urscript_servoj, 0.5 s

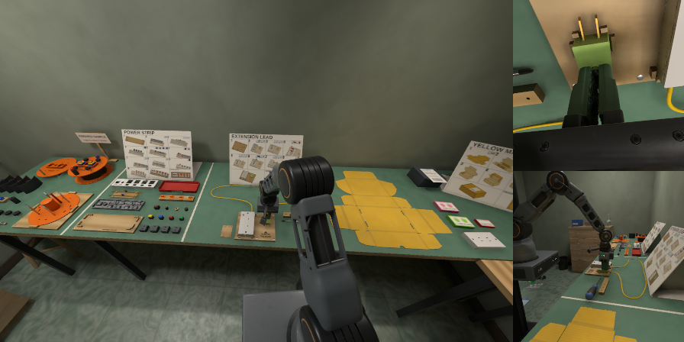R joints -10 42 103 0 35 17, 509 82 41, 0 0 -100, 11 99 0, 6. Torso joints 508. Base. Camera 24 162 745, 75 -4 -66, -6 -100 0
servoj([-0.1802, 0.7243, 1.8039, 0.0030, 0.6172, 0.2913])
rq_move(239)
set_torso([0.508])
set_base([0.000, 0.000, 0.0000])

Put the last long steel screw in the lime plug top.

servoj([-0.1804, 0.7223, 1.8041, 0.0029, 0.6192, 0.2916])
rq_move(198)
set_base([0.000, 0.000, 0.0001])
